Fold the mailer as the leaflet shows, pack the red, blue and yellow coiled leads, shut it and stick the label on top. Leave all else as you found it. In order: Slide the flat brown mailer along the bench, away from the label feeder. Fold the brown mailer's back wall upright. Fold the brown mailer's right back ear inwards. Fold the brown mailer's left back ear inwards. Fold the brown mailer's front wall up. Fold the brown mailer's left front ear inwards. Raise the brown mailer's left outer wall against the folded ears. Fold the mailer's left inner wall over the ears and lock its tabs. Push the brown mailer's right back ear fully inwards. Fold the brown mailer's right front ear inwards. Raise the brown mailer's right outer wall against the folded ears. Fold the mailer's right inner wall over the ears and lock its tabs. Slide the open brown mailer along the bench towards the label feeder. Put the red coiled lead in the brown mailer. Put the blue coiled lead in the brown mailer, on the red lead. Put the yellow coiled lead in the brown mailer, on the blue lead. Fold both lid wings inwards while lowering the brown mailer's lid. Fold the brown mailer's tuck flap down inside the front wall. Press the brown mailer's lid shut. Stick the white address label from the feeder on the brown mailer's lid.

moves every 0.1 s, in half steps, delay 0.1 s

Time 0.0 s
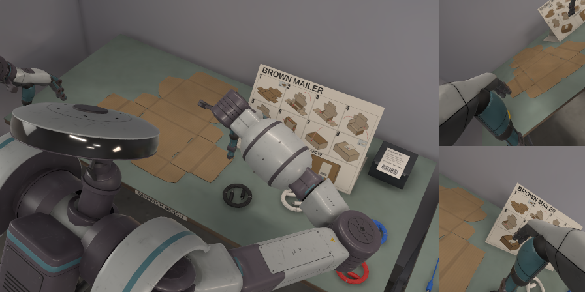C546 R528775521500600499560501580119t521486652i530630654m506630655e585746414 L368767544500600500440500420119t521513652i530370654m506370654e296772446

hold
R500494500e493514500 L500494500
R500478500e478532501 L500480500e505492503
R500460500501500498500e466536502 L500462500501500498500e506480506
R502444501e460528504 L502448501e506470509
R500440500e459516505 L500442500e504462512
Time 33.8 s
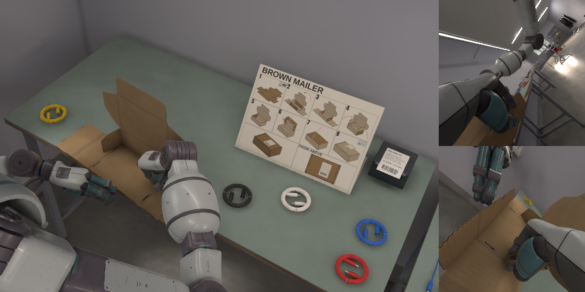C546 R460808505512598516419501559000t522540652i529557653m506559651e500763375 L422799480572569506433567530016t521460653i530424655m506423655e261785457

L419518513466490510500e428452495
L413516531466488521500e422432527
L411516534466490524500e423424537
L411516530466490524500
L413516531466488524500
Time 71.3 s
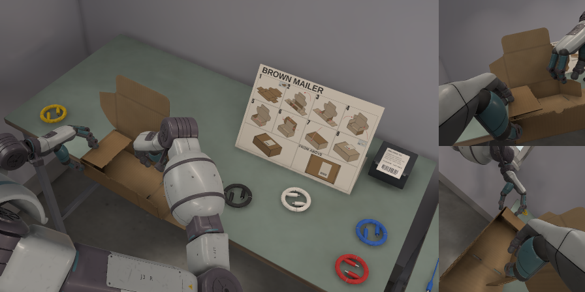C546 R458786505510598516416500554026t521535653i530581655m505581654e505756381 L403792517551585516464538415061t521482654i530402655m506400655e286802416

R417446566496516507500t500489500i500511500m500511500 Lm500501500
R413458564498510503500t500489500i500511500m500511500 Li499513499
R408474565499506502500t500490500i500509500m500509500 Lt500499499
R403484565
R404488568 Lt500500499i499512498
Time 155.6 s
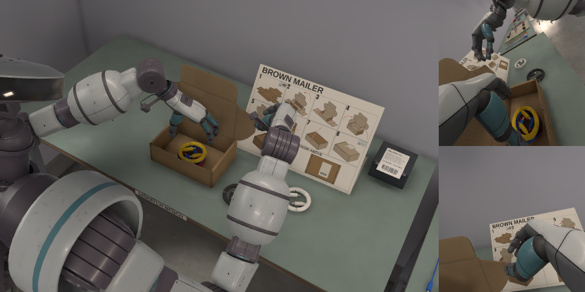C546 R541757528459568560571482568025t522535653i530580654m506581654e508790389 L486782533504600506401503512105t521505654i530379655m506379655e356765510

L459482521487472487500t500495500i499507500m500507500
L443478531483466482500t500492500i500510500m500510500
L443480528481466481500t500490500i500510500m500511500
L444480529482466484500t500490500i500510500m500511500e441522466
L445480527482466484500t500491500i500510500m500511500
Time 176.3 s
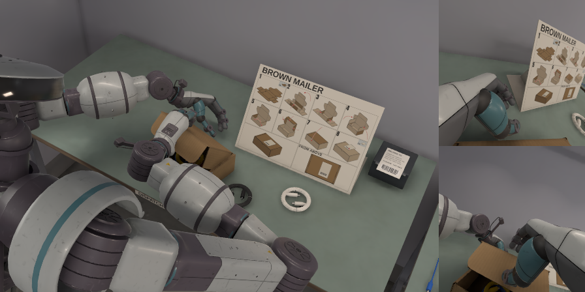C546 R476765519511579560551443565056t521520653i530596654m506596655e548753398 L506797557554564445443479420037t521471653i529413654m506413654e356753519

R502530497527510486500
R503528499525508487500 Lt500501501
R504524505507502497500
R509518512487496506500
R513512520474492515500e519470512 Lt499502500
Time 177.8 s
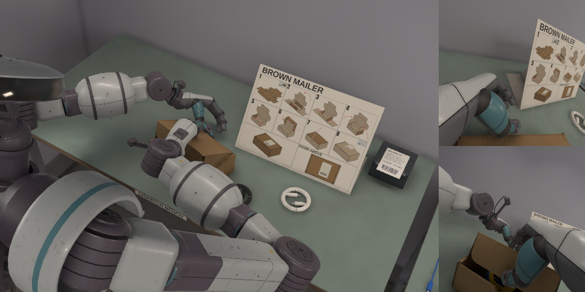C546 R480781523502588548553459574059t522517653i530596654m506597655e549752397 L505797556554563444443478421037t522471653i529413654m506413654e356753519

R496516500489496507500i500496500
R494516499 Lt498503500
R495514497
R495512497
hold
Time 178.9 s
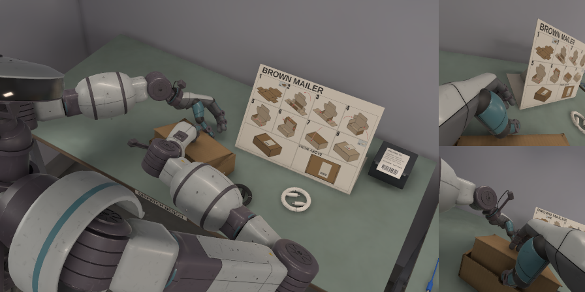C546 R478785522499591542553465577057t522518653i530593654m506600654e548753397 L505797556554563444443478421037t522471653i529413654m506413654e356753519

Re438586464
R501500503500500500500e439574469
Rm500496500e416598460
Rm500498500e412596460 Lt498503501
Re430566473
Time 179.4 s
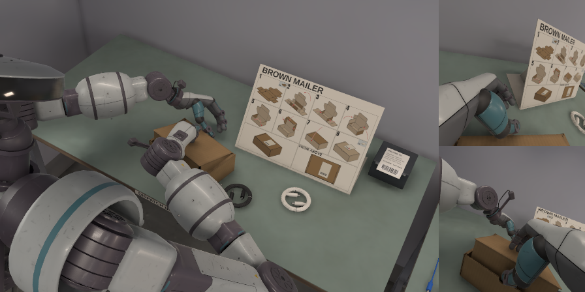C546 R478785522497591541552466578056t521519653i530592654m506598654e535771389 L506797556554563444443478421037t521471653i529413654m506413654e356753519

R503504502500502500500e430560476
Re427558478
Rt500504500i500501500e424558479
Re418556480 Lt499503500
Rt500503500i500502500e414552482
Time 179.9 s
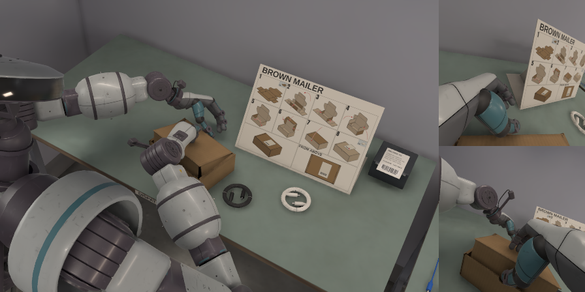C546 R478785522498591541552466578056t522519653i530593654m506598654e518785384 L505797556554563444443478421037t521471654i529413654m506413654e356753519

Re411548485
Rt500506500i499500500e427538488 Lt499503499
R503504499t500507500i500498500
hold
Ri500499500
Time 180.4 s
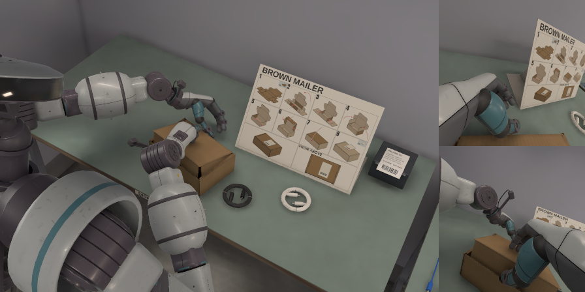C546 R478785522497591541552466578057t522518653i530594654m506598654e501795380 L505797556554563444443478421036t521470653i529413654m506413654e356753519

R503504502 L500500500
hold
Rt499505499i500501500 Lt499504501
R504502500t499506499 L500498500
R502486485 L502466504502498501500
R503464464 L505428508
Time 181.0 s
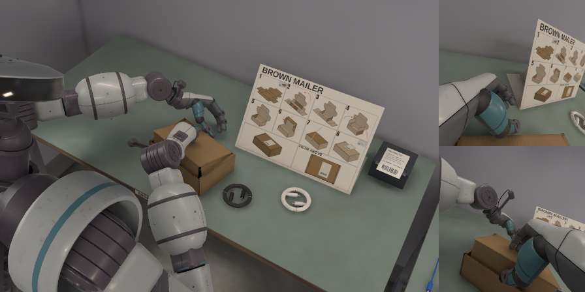C546 R478785522498591541552466578057t522518653i530593654m506598654e501795380 L505797556554563444443478421037t521471653i529413654m506413654e356753519

R521452447501500498500t500506500i500498500m500496500 L494418499513490501500t500501500
R541456441503496495500t500505500i500496500m500496500 L477448476524482503500t500498500
R567468438504494490500t500498500i500500501m499500500 L465470462531476503500
R587472439505492489500t499500500i500498500m500498500e583458415 L465470462534476502500
R599478439505492489500t500503500i500496500m500495500e590444403 L465472465534476502500
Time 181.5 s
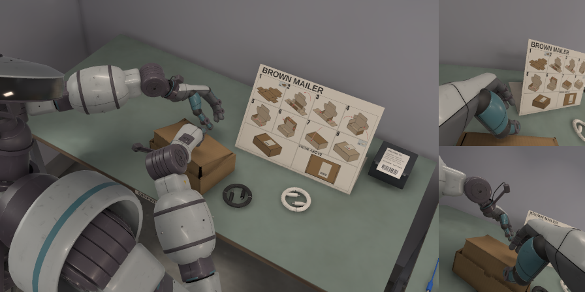C546 R485776510500590543550463578046t522526653i530591655m506593654e509792371 L502783554558571460453489413039t521472654i529413654m506413654e347750521

R604482442505492489500t500504500m500495500e589436398 L466476463532476501500
R608484458504494490500t500504500m500495500e577434413 L457480452525480501500
R614490483502496492500t501512498i500492498m500497499e570436435 L442484438518486502500
R596494501503498495500t500500501i500499500m500499500 L444492442
R555500503t500503500i500497500m500498500 L468502468
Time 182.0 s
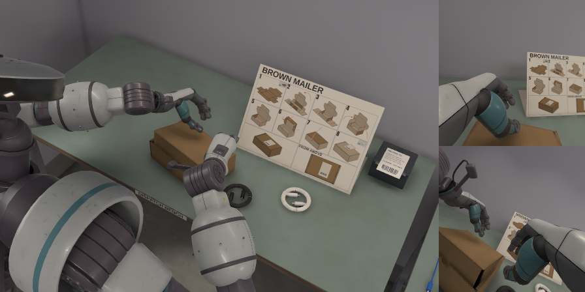C546 R512771499505588547541456580035t522531653i530585654m506587654e530777349 L492777544562578489469511405038t521472654i529413654m506413654e336757513

R515500502t499495501i500504501m500500501 L492504490
hold
L500504500500500500500
hold
L500500500
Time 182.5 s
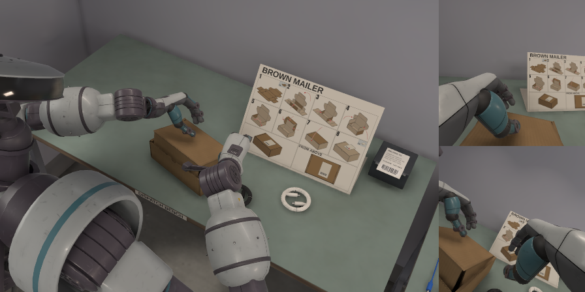C546 R519771499506588547541455579036t521530653i530586655m506587655e533774347 L488777540561578490470511405038t521472654i529413654m506413654e332758511

hold
hold
R539500501501498498500 L478502475502500501500
R579498502500496496500 L458506450504502500500
R610496500500496496500 L455522447515502498500
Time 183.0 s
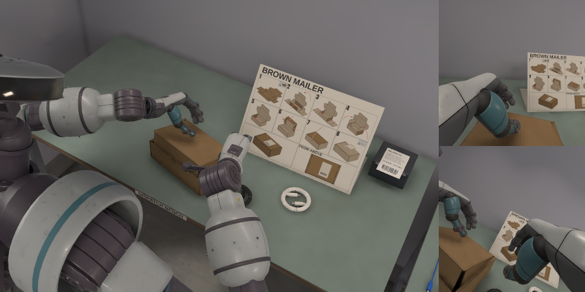C546 R520771499506588547540454579037t521529653i530587655m506587655e534773346 L487777538561578491470512405038t521472654i529413654m506413654e331758511

R615494500502496497500 L470538461524502496500e457526459
R621496502503496495500 L482554472528504493500
R622496505503496495500 L488556481525504494500t499502500
R620496504503498495500e544436482 L493540489517502496500t499503500
R620492504503498495500e542436489 L499512494
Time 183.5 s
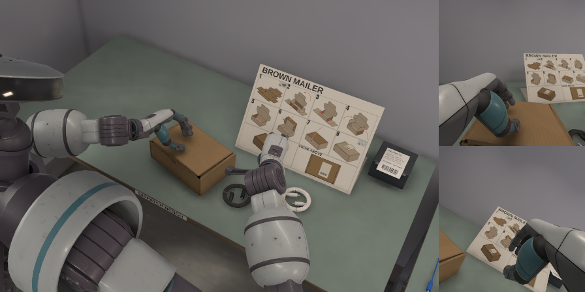C546 R546770500508587549536452580037t521529653i530587655m506587655e546758340 L479784530564577502469528409035t522469653i529413654m506413654e321764501

R621494502503496495500 L503478502
R622496505503496495500 L507454504t498504500e507482523
R620496504504496493500 L506456506t499502500
R618496502 L501480503t500499500
R618494502501498494500 Lt500499500
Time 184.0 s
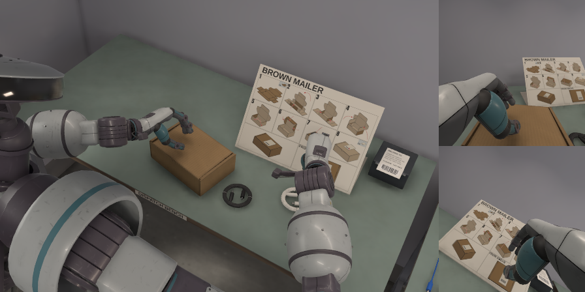C546 R576768501510586551531449580037t521529653i530587655m506587655e556742338 L479781529565576506469533411038t521472653i529413654m506413654e321763502

R617492504501496494500 L500498500
R613494504503496495500
R608496503503498495500
R604498503503498495500e518470532
R599494503503498495500e507500537
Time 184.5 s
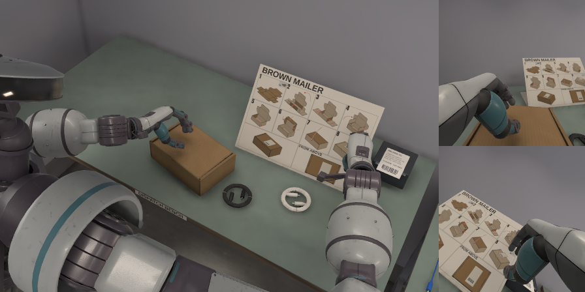C546 R605767502512584553526446580037t521529653i530587655m506587655e564727343 L479780530564576506469533411038t521471653i529413654m506413654e321763502

R599496503502498497500e499526544
R607496502501498494500
R602496502501498494500 L505496510500504500500
R564498502 L518484539500516500500
R522500502 L528472569499528502500e504426561
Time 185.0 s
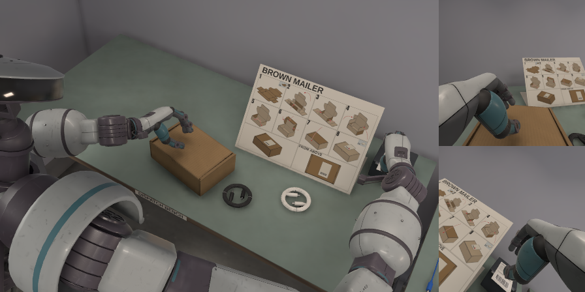C546 R634766502514582555522443579037t521529653i530587655m506587655e564732356 L480780530564576505468533411038t521471653i529413654m506413654e321763503

R499500502499500497500 L530464584497534501500e508404575
L531462587497534501500e514396577
R498504499500500500500 L532466585497534501500e522402570
L530466577500530500500e526418556
L517476548500518500500e518450532
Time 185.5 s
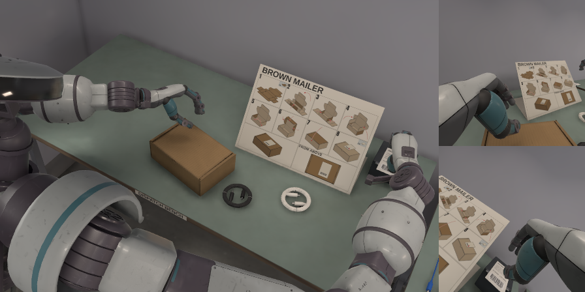C546 R637765503515582555521443579037t521529653i530587655m506587655e563733358 L487773548563577488446532422038t521471653i529413654m506413654e325743519

hold
hold
L498500499
hold
hold
